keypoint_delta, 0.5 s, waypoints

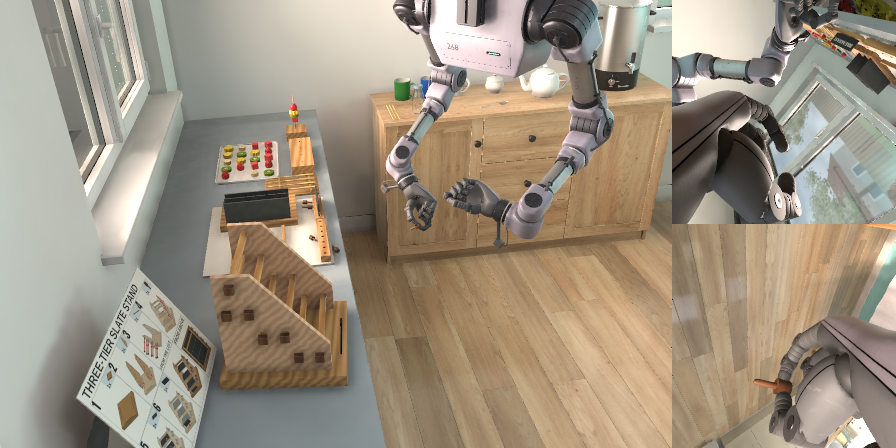R 199 1015 1713, -13 42 -90, 82 56 14, 3, tips 15 33 108, 22 57 109, 5 45 63, -12 43 56, -28 40 51. L 248 813 1529, -95 -29 -8, 9 -2 -100, 11, tips 15 -28 108, 22 -65 110, 5 -43 74, -11 -40 66, -27 -38 59. Base. Camera 1083, -3 50 87, 100 6 0

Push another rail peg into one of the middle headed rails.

R540464439428453515423438495t501505498i500496498m500499501r500500500l500499500 L500500500t500500501i500500500m500500500r500500500l500500499 B500500500
